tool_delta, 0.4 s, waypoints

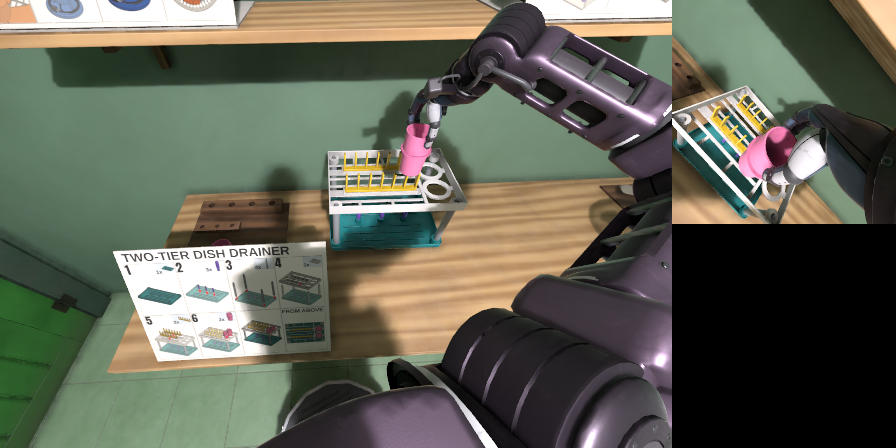R 171 277 451, -1 100 0, -23 0 97, 50, tips 13 8 105, 19 71 106, 5 71 105, -9 35 47, -18 35 43. Base. Camera 677, 0 78 62, 100 0 0

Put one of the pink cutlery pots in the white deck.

R389537546500499523485t501514499i499493500m500492499r500500500l501499501 B500500500
